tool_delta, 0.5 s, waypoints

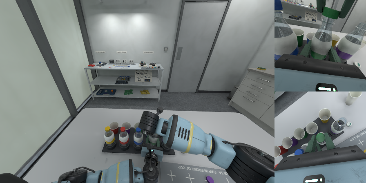R 101 456 361, 27 82 50, 89 -1 -45, 30. L 101 556 367, 21 18 96, 98 2 -22, 53. Base. Camera 647, 0 49 87, 100 0 0

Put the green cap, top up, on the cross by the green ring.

R500500500544500439471 L499500500500500500495 B500500500
